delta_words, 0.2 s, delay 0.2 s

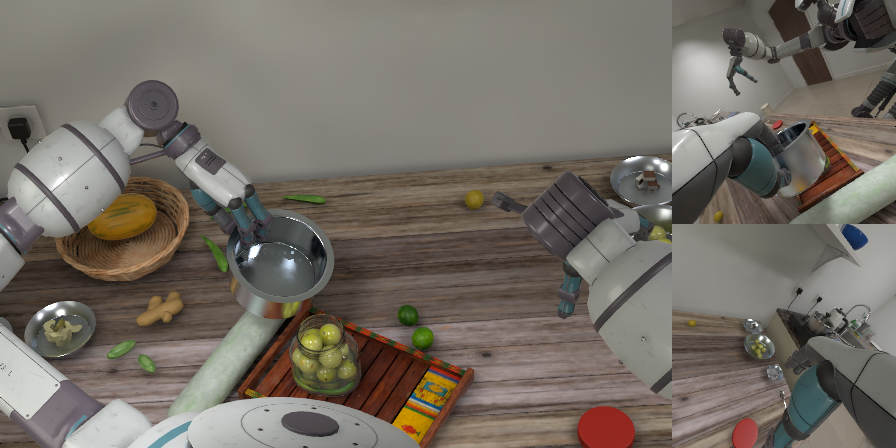R 250 1180 1037, 0 100 0, 70 0 71, 119, tips 21 -14 152, 30 130 154, 6 130 155. L -281 1293 1272, 16 98 -9, -83 18 53, 1, tips 21 -52 151, 30 -72 153, 6 -75 155. Camera 1543, -7 71 70, 100 10 0

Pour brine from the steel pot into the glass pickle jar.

R right 0 tipaway 0 L left 20 up 6 near 21 cw 2 tipleft 1 close 1t504480492i500513495m500510495
